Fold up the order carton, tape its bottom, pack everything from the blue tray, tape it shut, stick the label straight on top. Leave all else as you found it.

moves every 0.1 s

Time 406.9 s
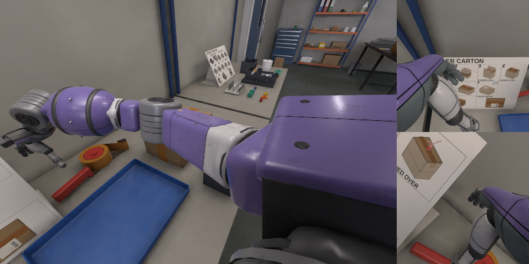C536 R379591336498600498405499531096t515469612i521624612m504625614r488625609e478547327 L369530244533586539594475475079t515500624i521406625m504406625r488406622e403534171 E440537

R500484500
R500468500
R500459500
R501461500
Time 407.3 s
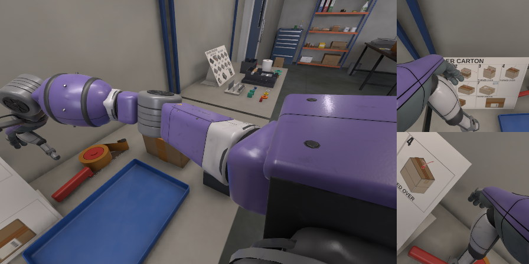C536 R379580336498600498405498532096t515469612i521624612m504625614r488625609e478542327 L369530244533586539594475475079t515500624i521406625m504406625r488406622e403534171 E440537

R500461500
R500465500
R500478500
hold
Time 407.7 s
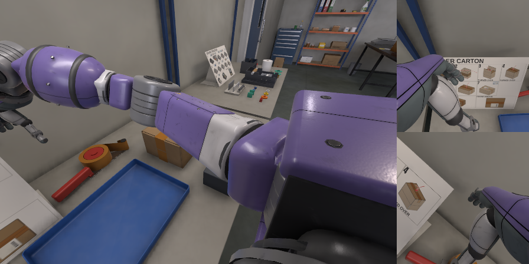C536 R380566336498600498405498531096t515469612i521624612m504625614r488625609e477535327 L369530244533586539594475475079t515500624i521406625m504406625r488406622e403534171 E440537

hold
hold
R500500500t500501501i500499501
Rt500504504i500495505m500497502r500499501
Rt500510507i500488509m500491506r500494505
